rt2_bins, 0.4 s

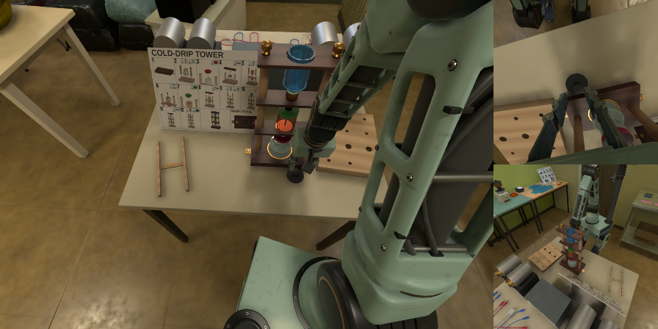R 383 105 84, 13 2 -99, -27 96 -1, 39. Base. Camera -16 157 696, 49 16 -86, 32 -95 0

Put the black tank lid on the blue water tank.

0 128 131 116 128 129 128 183 128 128 128
